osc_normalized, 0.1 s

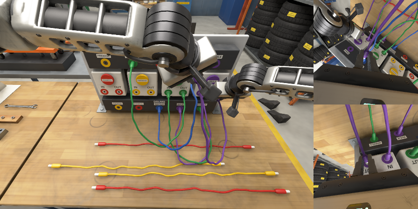R 542 -255 158, 54 -1 -84, 2 100 0, 13. L 437 -105 330, 54 -44 -72, -4 84 -54, 13. Base. Head 0 46. Camera 121 0 552, 70 0 -72, 0 -100 0

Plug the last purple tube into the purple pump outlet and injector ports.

[0.031, -0.002, -0.002, 0.000, 0.000, 0.000, 1.00, 0.000, 0.000, 0.000, 0.000, 0.000, 0.000, 1.00, 0.000, 0.000, 0.000, 0.000, 0.000]
